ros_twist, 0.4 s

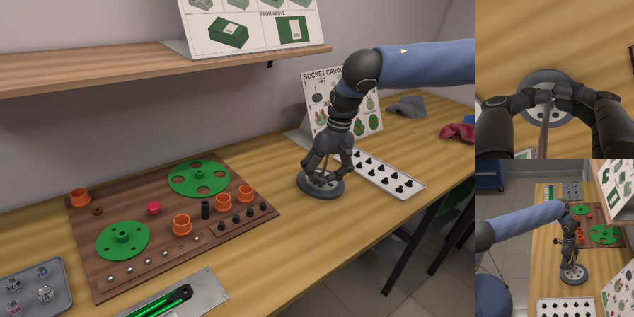R 729 -259 47, -1 1 -100, 39 92 0, 4, tips 0 -17 159, 15 7 159, -15 13 160. Base. Camera 262 327 574, 71 -43 -55, -48 -87 6

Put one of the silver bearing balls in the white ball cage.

twist: {linear: {x: 0.001, y: 0.002, z: -0.024}, angular: {x: 0.00, y: 0.00, z: 0.00}}
gripper: {position: 0.000}
thumb: {thumb_x: 0.000, thumb_y: 0.000, thumb_z: 0.000}
index: {index_x: 0.000, index_y: 0.000, index_z: 0.000}
middle: {middle_x: 0.000, middle_y: 0.000, middle_z: 0.000}
cmd_vel: {linear: {x: 0.000, y: 0.000}, angular: {z: 0.000}}
